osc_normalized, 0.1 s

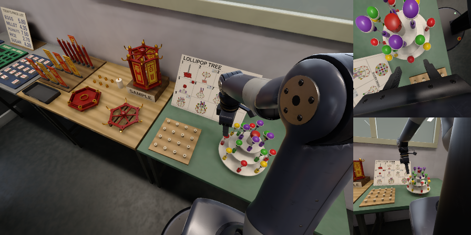R 440 153 197, 0 -19 -98, -100 0 0, 61. Base. Camera 8 186 757, 55 26 -80, 42 -91 0

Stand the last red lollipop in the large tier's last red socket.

[-0.041, 0.053, 0.148, 0.046, -0.003, 0.001, -0.11, 0.000, 0.000, 0.000]
